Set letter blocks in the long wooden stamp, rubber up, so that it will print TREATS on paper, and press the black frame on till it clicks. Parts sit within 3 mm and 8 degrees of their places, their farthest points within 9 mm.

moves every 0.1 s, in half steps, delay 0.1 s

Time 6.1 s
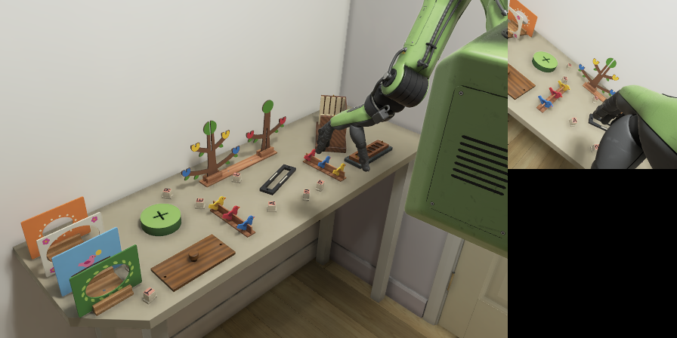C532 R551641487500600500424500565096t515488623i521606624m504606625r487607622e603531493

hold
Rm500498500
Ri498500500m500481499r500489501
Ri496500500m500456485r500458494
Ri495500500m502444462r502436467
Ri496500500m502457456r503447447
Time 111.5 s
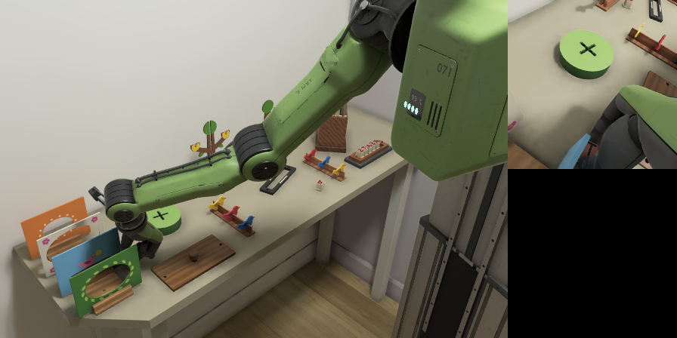C532 R433698462465593486559534573007t515530624i516560625m506544567r490540559e504623459

R498478499502500501500t502514496m500500497
R502472501m500500497r500501499
R505460504504498499500
R515454511506496500500
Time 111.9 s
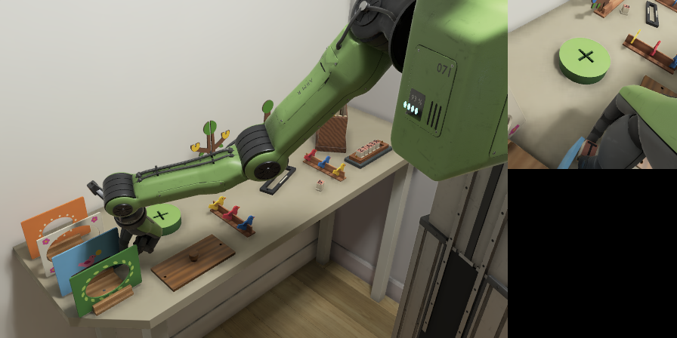C532 R433693463465593487559533574007t515530624i516561625m506544564r490542557e505623460

R547478530508490501500m500501499r500501499
R576506545511484499500
R581516543511484499500
R563512533507488498500
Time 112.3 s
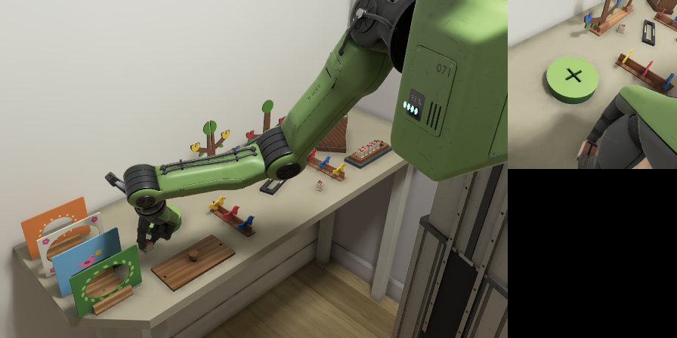C532 R444689470466594491553527580008t515530624i516561625m506545562r490543556e516628469

R535508515505492497500
hold
R500500500500500500500
hold
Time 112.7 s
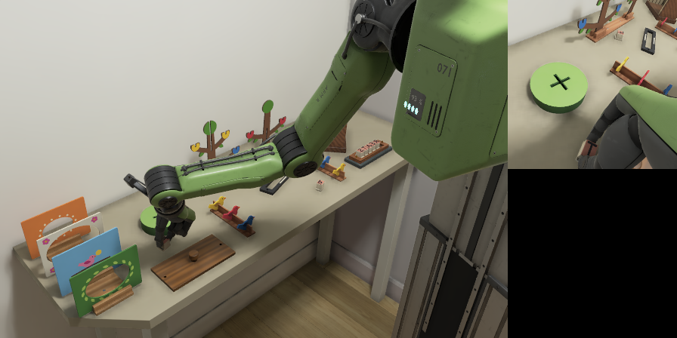C532 R451691473467594491549525584008t515530624i516561625m506545562r490543556e524631475

R500498500
R500490500e498490499
R498476499e498476499
R498462499e500462500
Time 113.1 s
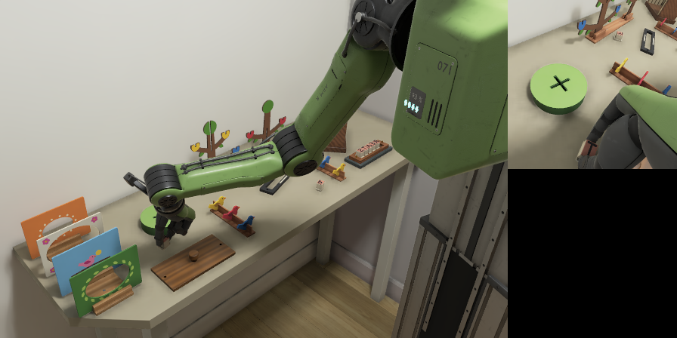C532 R451689473467594492549525583008t515530624i516561625m506545562r490543556e524630475

R500450500e499456502
R502444501e501454503
R502448501e501454503
R502452501e499456502
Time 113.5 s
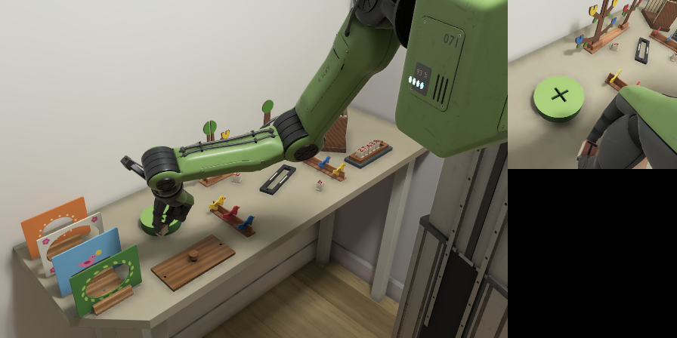C532 R451678473467594492549525584008t515530624i516561625m506545562r490543556e524621475

R500456500e500456500
R500458500e500456500
R500466500e501456498
R500480500e501470498
